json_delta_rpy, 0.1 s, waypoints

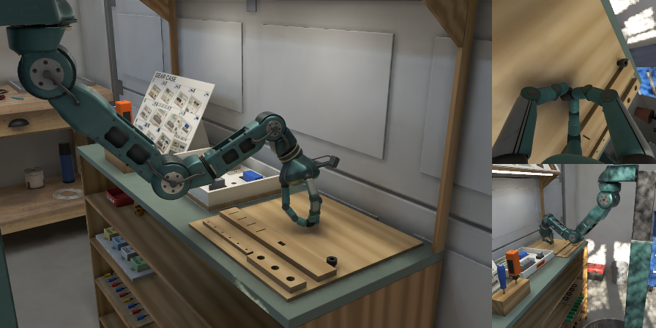R 578 -244 883, -10 -55 -83, -93 -25 28, 11, tips 0 -19 152, 4 3 147, -15 9 152. Base. Camera -148 -1057 1389, 52 79 -32, 83 -56 -1

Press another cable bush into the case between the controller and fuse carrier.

{"arm": {"position": {"x": 1.1, "y": 5.7, "z": 4.1}, "rotation": {"roll": -25.9, "pitch": 4.7, "yaw": -0.8}, "grip": 0.00, "thumb": {"thumb_x": 0.0, "thumb_y": 3.6, "thumb_z": -1.8}, "index": {"index_x": 5.6, "index_y": 3.3, "index_z": 3.2}, "middle": {"middle_x": 2.8, "middle_y": -3.9, "middle_z": -1.4}}, "base": {"forward": -0.1, "left": 0.0, "turn_left": 0.0}}
